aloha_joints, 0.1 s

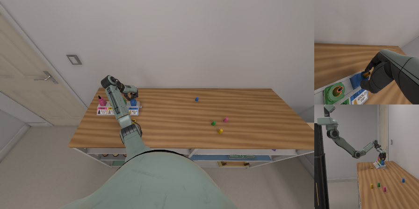R joints -34 41 78 -39 -109 66, 686 259 123, 0 0 -100, 66 -75 0, 18, tips 18 30 148, 21 80 150, 9 54 84, -14 50 75. Torso joints 663. Base. Head 5 50. Camera 106 6 758, 64 5 -77, 8 -100 0
[-0.585, 0.723, 1.362, -0.682, -1.900, 1.150, 0.15, 0.018, 0.030, 0.148, 0.021, 0.080, 0.150, 0.009, 0.054, 0.084, -0.014, 0.050, 0.075, 0.663, 0.000, 0.000, 0.000, 0.080, 0.879]

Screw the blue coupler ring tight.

[-0.586, 0.724, 1.360, -0.681, -1.900, 1.151, 0.21, 0.020, 0.025, 0.148, 0.021, 0.085, 0.150, 0.009, 0.054, 0.083, -0.014, 0.050, 0.074, 0.663, 0.000, 0.000, 0.000, 0.082, 0.880]
